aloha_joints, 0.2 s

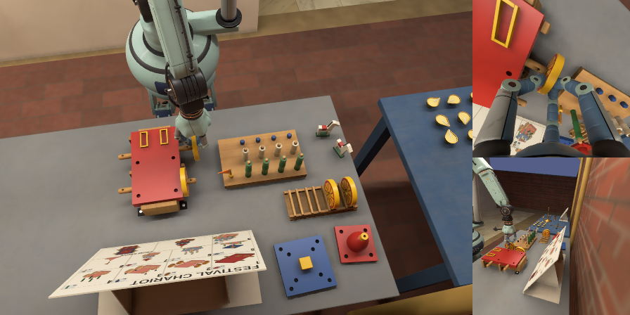R joints -9 14 131 -8 27 -74, 334 47 92, 0 -4 -100, 1 100 -4, 7, tips 0 -17 147, 5 7 144, -5 7 144. Torso joints 261. Base. Camera 854 90 968, -45 7 -89, 16 99 -1
[-0.157, 0.246, 2.286, -0.131, 0.466, -1.290, 0.05, 0.000, -0.017, 0.147, 0.005, 0.007, 0.144, -0.005, 0.007, 0.144, 0.261, 0.000, 0.000, 0.000]

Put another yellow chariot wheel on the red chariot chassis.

[-0.133, 0.246, 2.286, -0.131, 0.472, -1.312, 0.06, 0.000, 0.005, 0.135, -0.014, -0.008, 0.127, 0.013, -0.007, 0.129, 0.261, 0.000, 0.000, 0.000]
